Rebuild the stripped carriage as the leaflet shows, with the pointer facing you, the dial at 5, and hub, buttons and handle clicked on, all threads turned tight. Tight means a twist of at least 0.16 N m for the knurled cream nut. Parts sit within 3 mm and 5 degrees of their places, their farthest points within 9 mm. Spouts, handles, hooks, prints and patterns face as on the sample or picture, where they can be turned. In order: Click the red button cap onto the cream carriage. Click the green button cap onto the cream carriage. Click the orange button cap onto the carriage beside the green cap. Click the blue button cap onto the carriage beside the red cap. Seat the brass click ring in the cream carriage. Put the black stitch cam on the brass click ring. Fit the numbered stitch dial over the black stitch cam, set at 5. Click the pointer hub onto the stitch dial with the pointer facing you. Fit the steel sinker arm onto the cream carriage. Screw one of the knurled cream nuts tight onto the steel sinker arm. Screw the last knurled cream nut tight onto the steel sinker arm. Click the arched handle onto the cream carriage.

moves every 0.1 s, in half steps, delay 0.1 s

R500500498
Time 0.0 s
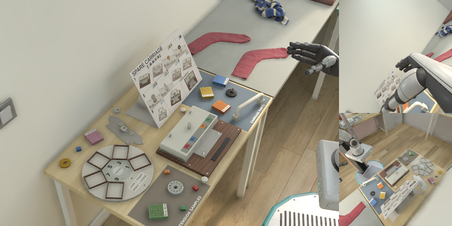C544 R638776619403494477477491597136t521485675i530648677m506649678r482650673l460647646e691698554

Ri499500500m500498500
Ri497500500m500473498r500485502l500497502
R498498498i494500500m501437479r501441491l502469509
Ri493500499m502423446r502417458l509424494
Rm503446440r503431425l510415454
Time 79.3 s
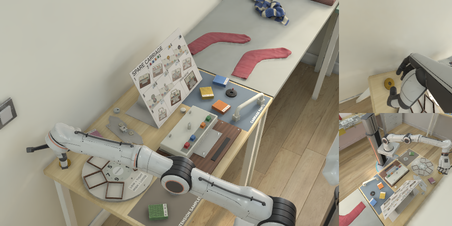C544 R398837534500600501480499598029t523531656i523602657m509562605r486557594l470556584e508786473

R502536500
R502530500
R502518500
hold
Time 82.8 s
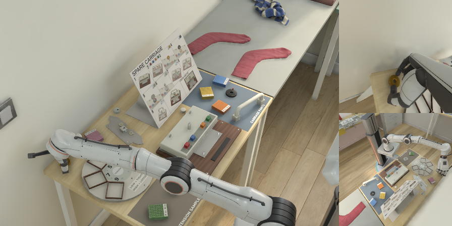C544 R397843534500600501480499598022t524536655i524596657m509564590r485560581l469559573e509784472

R522454513503498506500t501513496
R535442521503496508500t502515495i502486495
R549430531503494510500t502517494i502484493
R558424536505494509500t502519493i503482492
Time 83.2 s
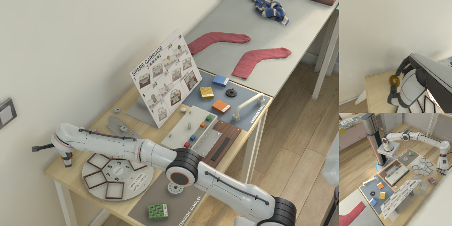C544 R403832538496600503478496597022t524537655i524596657m509564589r486561580l469560572e518764473

R568420541508494511500t502520492i503481491
R575424542508492511500t502521492i503480491
R583440541510490511500t502522492i503479491m500500501
R593450541512490510500t503522491i504479490
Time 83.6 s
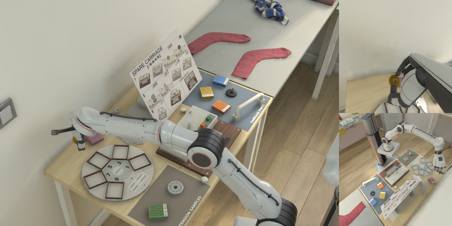C544 R417817547487599508473489595022t523537655i524596657m509564589r486561579l469560572e537743471

R600462538511492508500t503523491i504478490
R602472536511492506500
R604482534508490503500t503524490i504477489m500500499
R604488532506490497500
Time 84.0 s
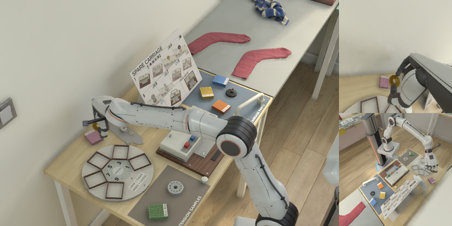C544 R438809555480597515466479592022t523537656i524596657m509564590r486561579l469560572e557730468

R604494532505490493500
R608498531505490493500
R605500529503490495500
R605502527503490495500
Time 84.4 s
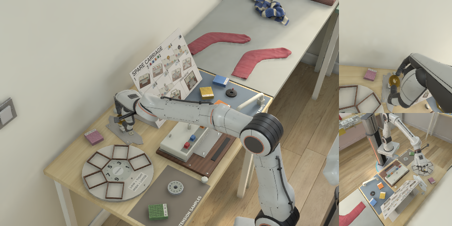C544 R461808562481597517458476588022t523536656i524596657m509564589r486561579l469560572e572724463

R607506527503490493500
R606508523503490492500
R600512520499490490500
R591514517494492487500
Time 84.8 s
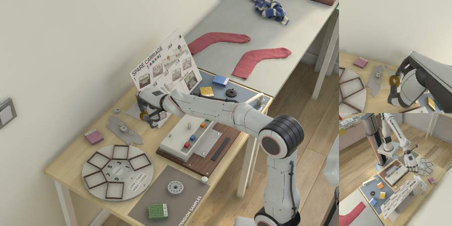C544 R481810567483597518451476584022t523536656i524596657m509564589r486561579l469560572e580722459

R593518515492492485500
R597522512490492485500
R594526511488492488500
R590526509488492488500
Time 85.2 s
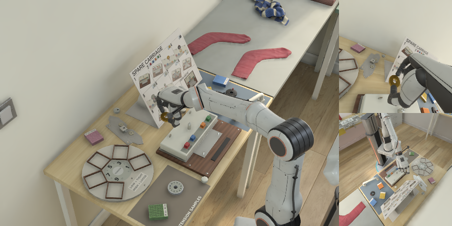C544 R505815570492599511444486581022t523536656i524596657m509564589r486561579l469560572e585722457

R580522507488494490500
R566520507489496492500
R547514505491496493500
R531510502495498495500
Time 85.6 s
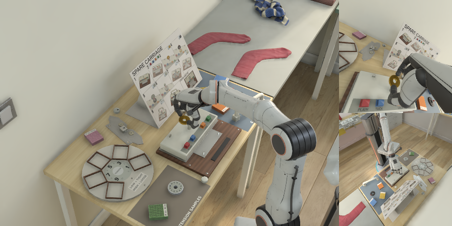C544 R520820571497600504440495580022t523537656i524596657m509564589r486561579l469560572e586722457

R516504500497500496500
R506500499
hold
hold
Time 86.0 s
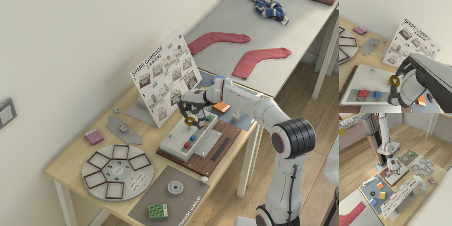C544 R524821571499600501439499580022t523537656i524596657m509564589r486561579l469560572e586722458

hold
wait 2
R498500498
hold
hold
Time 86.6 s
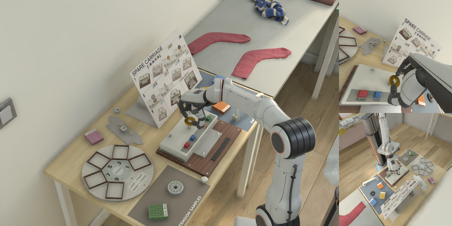C544 R524821571499600501439499580022t523537656i524596657m509564589r486561579l469560572e586722458

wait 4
R500504500
R500510500
R500514500
R500512500
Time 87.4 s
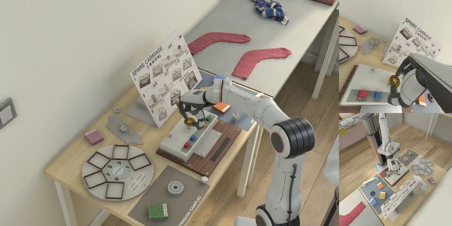C544 R524823571500600501439499580022t523537656i524596657m509564589r486561579l469560572e586722459

R500506498
hold
hold
hold
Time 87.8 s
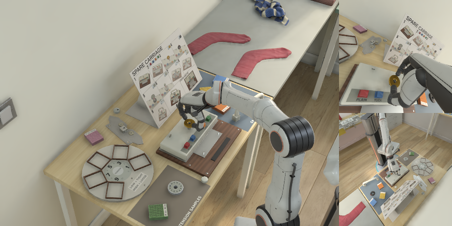C544 R524824571499600501439499580022t523537656i524596657m509564589r486561579l469560572e586722459

R502500500
hold
R500500498
hold
hold
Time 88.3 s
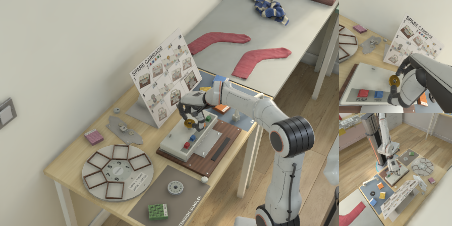C544 R524825571499600501439499580022t523537656i524596657m509564589r486561579l469560572e586722459

hold
R500500500
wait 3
R502500498
R502502498
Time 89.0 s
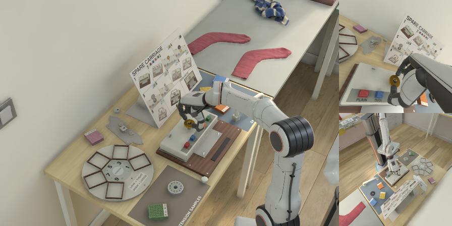C544 R524825571500600501439499580022t523537656i524596657m509564589r486561579l469560572e586722460

hold
hold
hold
R500502500
R500508500
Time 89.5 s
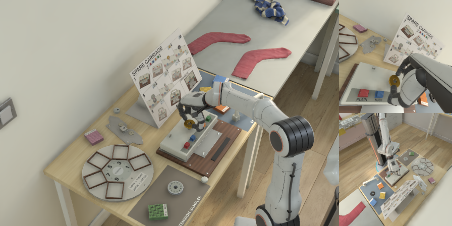C544 R524826571500600501439499580022t523537656i524596657m509564589r486561579l469560572e586722460

R500512500
R500514498
R500516498
R500516500
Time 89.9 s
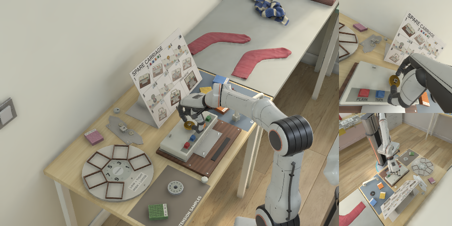C544 R524829571500600501439499580022t523536656i524596657m509564589r486561579l469560572e585722461

R500514500
R502510498
hold
hold
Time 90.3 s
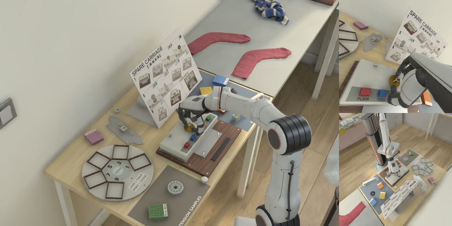C544 R524832571500600501439499580022t523537656i524596657m509564589r486561580l469560572e585722462

hold
Rt502519493i503483493
R500498500t501507498i501494498
Rt500499500i500501500
Rt500498500
Rt500497500i500503500
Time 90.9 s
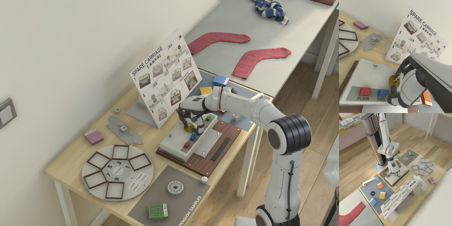C544 R524832571499600501439499580023t523536656i524596657m509564589r486561579l469560572e584722462

Rt499496500i499505500m500499503r500499502l500499502
Rt500498500i500503500m500499508r500499505l501497504
Rt500499499m500499508r500498505l501497508
Ri500500499m500500509r500498509l501499505
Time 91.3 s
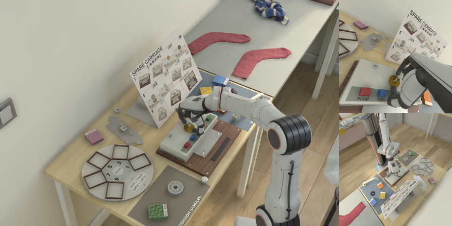C544 R524831571499600501439499580028t523533656i523600657m509563593r486560582l469558574e584722462

R500496500m500499508l501500503
R502482502502498502500m500499507r500499507l501500502
R507464505505498503500r500500503l500500502
R521452517513500506500r500500503l500500502
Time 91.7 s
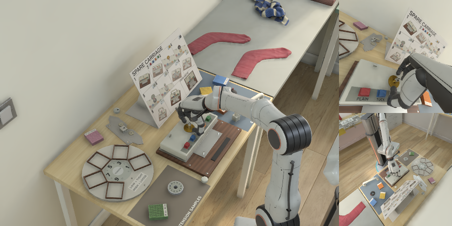C544 R524829572499600502439498579027t523533655i523600656m509562605r486557592l470556581e585722460

R533450532522498509500t500498502i500502502l500500502
R540452539526496510500t497497506i498504507l501500502
R542458540526496510500t497497505
R542464542525498508500l501499501
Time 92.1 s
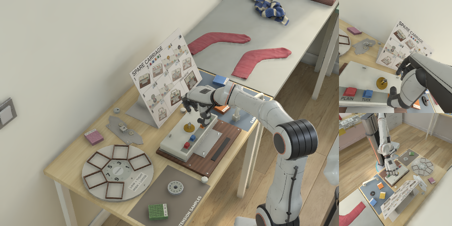C544 R531818580492598517438481576031t522530659i522604661m509562605r486557594l469556583e588721455

R545470546527498506500t500499501l500499501
R545476546527498504500t500499501
R550482555523496503500t501499501
R559484570516496498500
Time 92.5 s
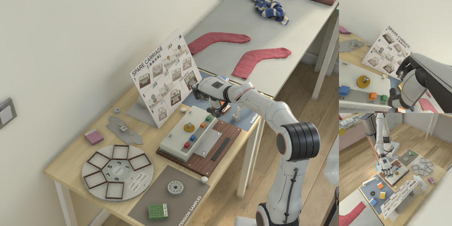C544 R540812591487593535437465570033t521529661i522605663m509562605r486557594l469556584e589722456

R566490581511496494500
R567496583507496491500
R567502583501496492500
R567510583497496490500
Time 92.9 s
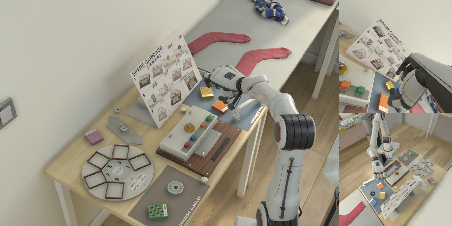C544 R553811606489591541434463565033t522528661i522605663m509562605r486557594l469556584e589723467

R562520582490494489500
R556530579480494491500
R553540573473496492500
R548548566471498492500
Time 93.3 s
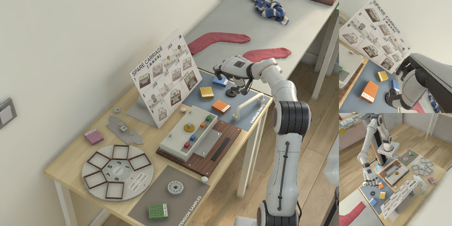C544 R568816626494596529428476565033t522528661i522605663m509562605r486557594l469556584e593734494

R543552560471498494500
R536548551475498496500
R530540540481498497500
R520526527488498498500
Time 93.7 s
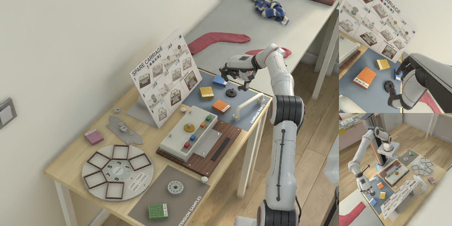C544 R577828637498600507426494567033t522528661i522604663m509562605r486557594l469556584e597751514

R512516516492500499500
R505506509
hold
hold
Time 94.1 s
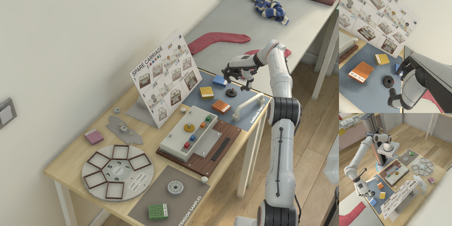C544 R580832640498600501426498567033t522528661i522605663m509562605r486557594l469556584e598756519

hold
R500498498
hold
hold
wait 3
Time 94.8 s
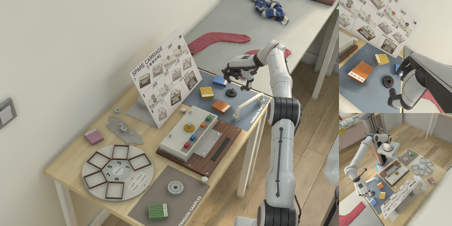C544 R580831640498600501426498567033t522528661i522604663m509562605r486557594l469556584e598756519

R488504500500508498500
R478512501500516498500
R480528501500520500500
R490538501500524500500
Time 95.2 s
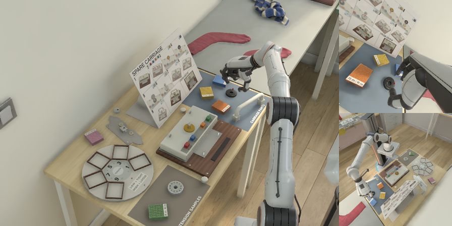C544 R577835641499600501433499574033t522528661i522605663m509562605r486557594l469556584e596754517

R496542499502516500500
R498534498502506500500
R500526498
R500518498
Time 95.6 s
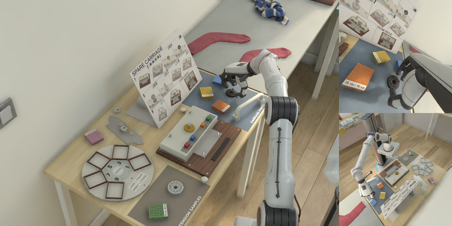C544 R577843641499600501439498579033t522528661i522605663m509562605r486557594l469556584e595753517

hold
hold
R500502500t501502496i501498495
Rt502508493i502492493
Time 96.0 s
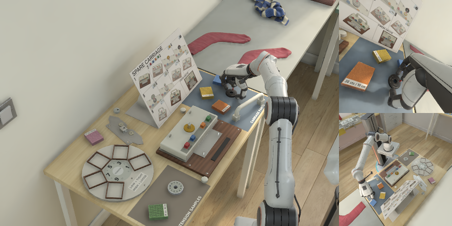C544 R577844641499600501439499579032t522529660i522604662m509562605r486557594l469556584e595754517

R500502498t502512495i502489495
R500500498i502490498
R500502498t499500503i500498499m500500499r500500499l501500500
Rm500500497r500500497l501500498
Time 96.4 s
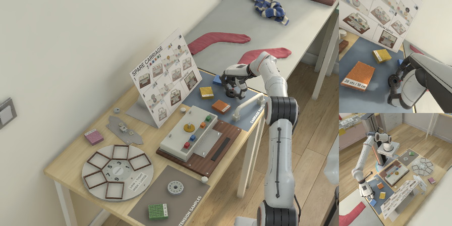C544 R577844641499600501439498579025t523534657i524599658m509562605r486557594l469556584e595754517

Rt499502501i500498498m500500496r500500496l501501497
Rt500501501i500499499
hold
hold
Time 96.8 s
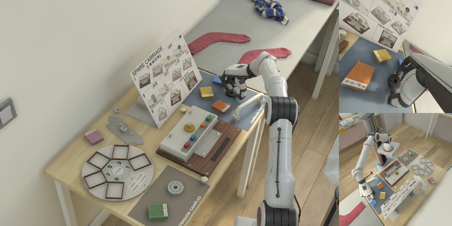C544 R577844641499600501439499579026t523533658i523600657m509562601r486557590l470556581e595754517

Rt500501499i500497498m500500499r500500499
hold
hold
Rt501504497i501496499l500500499
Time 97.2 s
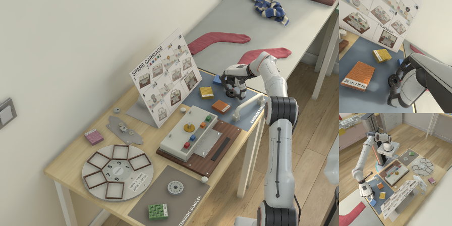C544 R577844641499600501439499579026t523533657i523600656m509562600r486557590l470556581e595754517

Rr500501499
Rt501505497i501495499m500500499
hold
Rt500506498i500494498m500500498r500500498l500500499
Rt501509497i501491498
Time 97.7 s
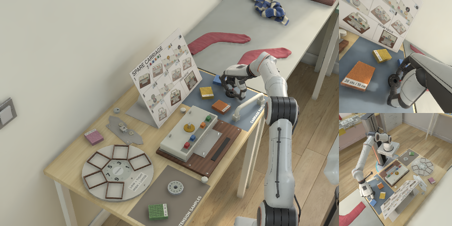C544 R577845641499600501439498579026t523533655i524600656m509562599r486558589l470557580e595754517

R500498498
hold
Rt501511497i502489497m500500499r499501499l501500499
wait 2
R500496498t501512496i502488496m500501498r500500498l500501499
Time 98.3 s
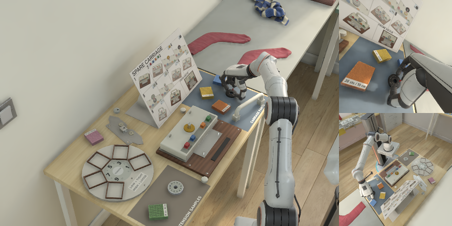C544 R577844641499600501439498579026t524533655i524599657m509562597r486558587l470557579e595754517

R500494498
R500492500t501514495i502487495r500501498l501501498
R498488498
R495478495502498500500t501515495i502485495m500500499
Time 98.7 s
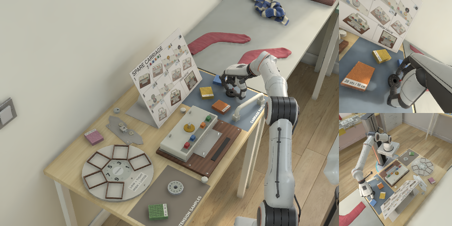C544 R577843641499600501439498579027t524533655i524599657m509563596r486559585l470558577e595753517

R492468489506496499500
R487460478512492500500t501516495i502484494m500500498r500500499l500500499
R479454467516486500500
R474448457520478501500t501517494i502483493r500501498
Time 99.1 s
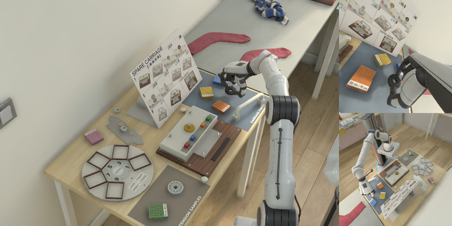C544 R574837638499600508435493576027t524533655i524599657m509563594r486559584l469558576e594749513

R471448454522474501500
R471452454524474499500t501519493i503482492m500500499l501500499
R471460454522474499500
R469466452520472499500t501520493i503481492m500500498r499500499
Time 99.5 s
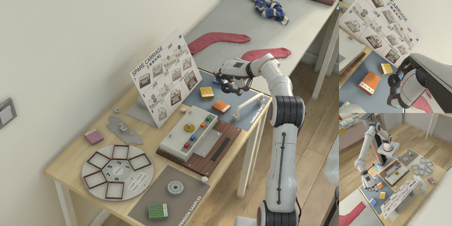C544 R567825628497596527421481558027t523533655i523599657m509563593r486560583l470558575e593736498

R469472450520470497500t502520493i504480492l500501499
R466478448520470495500
R466482448518470495500t502521492i504479490m500501499r500501499
R462484447511468494500
